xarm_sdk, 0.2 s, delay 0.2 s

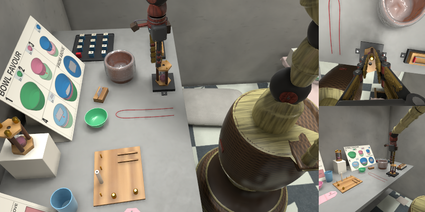R 469 -220 132, 0 0 -100, 17 -99 0, 19. Camera 520 569 801, -5 -64 -77, -100 8 0
arm.set_servo_cartesian([469.3, -220.0, 131.6, -179.8, -0.1, 9.8])
arm.set_gripper_position(121)

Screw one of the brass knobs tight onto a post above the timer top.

arm.set_servo_cartesian([469.4, -219.8, 131.8, -180.0, -0.2, 60.4])
